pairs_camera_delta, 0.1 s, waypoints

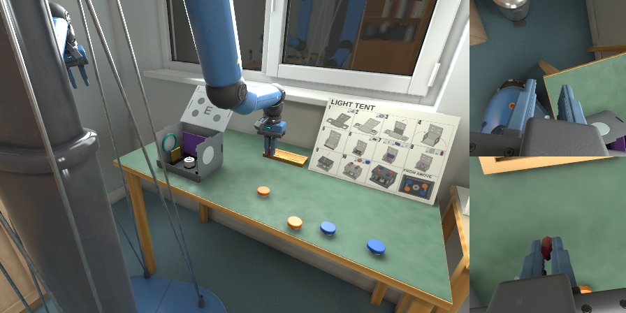R 137 -19 1001, 0 89 46, 88 22 -42, 13. L -566 -270 939, -8 70 71, 84 -34 43, 30. Base. Camera 528, 2 -88 -47

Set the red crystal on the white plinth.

R: position x=-39 y=-27 z=-14 rotation rx=+0.9 ry=+0.1 rz=+0.8 grip=-13 | L: position x=-1 y=-1 z=+0 rotation rx=-0.1 ry=+0.3 rz=-0.3 | base forward=+0 left=+0 turn_left=+0.0
